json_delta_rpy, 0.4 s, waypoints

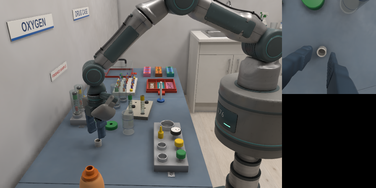R 697 -5 60, -2 0 -100, -61 80 1, 40. Base. Camera 722 763 549, -22 -89 -40, -97 24 -2

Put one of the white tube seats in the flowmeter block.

{"arm": {"position": {"x": 4.3, "y": -0.1, "z": -10.2}, "rotation": {"roll": -0.1, "pitch": -0.6, "yaw": -0.1}}, "base": {"forward": 0.6, "left": -0.7, "turn_left": 0.0}}
